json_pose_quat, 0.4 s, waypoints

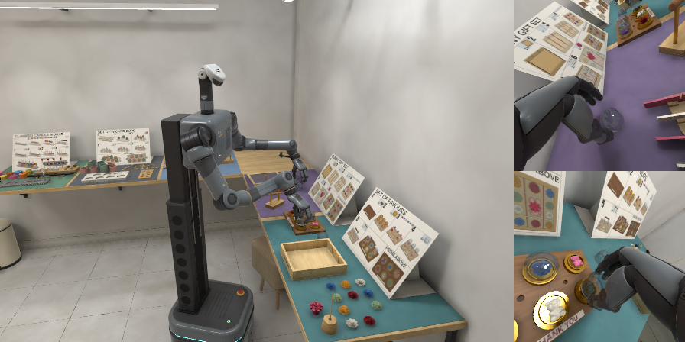R 520 5 69, 0 -1 -100, 87 -49 0, 43, tips 17 17 123, 26 77 125, 6 76 124, -14 43 57. L 444 521 74, -1 0 -100, -77 63 1, 64, tips 16 -7 124, 27 -87 125, 6 -87 125, -13 -40 66. Base. Camera 652 -1449 871, -23 91 -35, 97 24 -1
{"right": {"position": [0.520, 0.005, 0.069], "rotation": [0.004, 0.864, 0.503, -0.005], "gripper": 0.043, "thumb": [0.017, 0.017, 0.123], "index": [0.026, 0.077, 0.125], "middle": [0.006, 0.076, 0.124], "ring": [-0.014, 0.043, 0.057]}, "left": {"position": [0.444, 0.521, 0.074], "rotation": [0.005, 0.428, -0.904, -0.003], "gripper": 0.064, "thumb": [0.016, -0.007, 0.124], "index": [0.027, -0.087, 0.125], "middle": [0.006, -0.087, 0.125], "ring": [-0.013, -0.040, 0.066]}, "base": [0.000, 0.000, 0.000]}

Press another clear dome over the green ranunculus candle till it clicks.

{"right": {"position": [0.520, 0.005, 0.058], "gripper": 0.028, "thumb": [0.019, 0.041, 0.118], "index": [0.025, 0.063, 0.123], "middle": [0.006, 0.066, 0.121], "ring": [-0.013, 0.043, 0.057]}, "left": {"position": [0.444, 0.520, 0.074], "thumb": [0.016, -0.006, 0.124], "ring": [-0.013, -0.040, 0.065]}}
